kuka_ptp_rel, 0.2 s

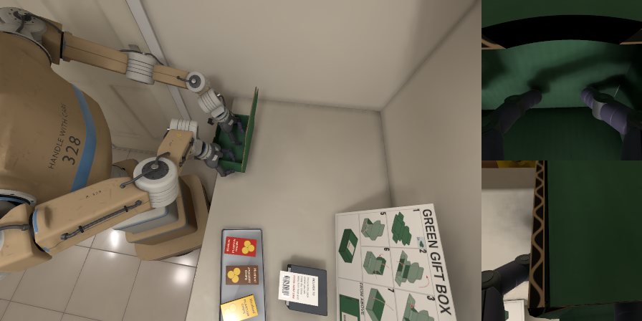R joints 70 -11 -107 60 -69 -47 99, 477 -65 866, 56 -18 -81, 43 90 9, 23, tips 0 -22 144, 0 18 145. L joints 51 0 -47 47 -44 -49 -31, 546 58 859, 39 -20 -90, 45 89 0, 40, tips 0 28 146, 0 -28 147. Torso joints 591. Base. Camera 442 -410 1670, 8 40 -91, 96 -28 -4

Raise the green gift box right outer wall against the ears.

R: PTP_REL {A1 -0.37, A2 -1.04, A3 -0.69, A4 -1.33, A5 -0.96, A6 -0.75, A7 -0.29}
R: GRIP(7.8)
R: SET_thumb({thumb_x 0.0, thumb_y 1.7, thumb_z -0.3})
R: SET_index({index_x 0.0, index_y -1.0, index_z -0.2})
L: PTP_REL {A1 0.02, A2 -0.05, A3 -0.02, A4 -0.04, A5 0.03, A6 -0.03, A7 0.00}
L: GRIP(60.2)
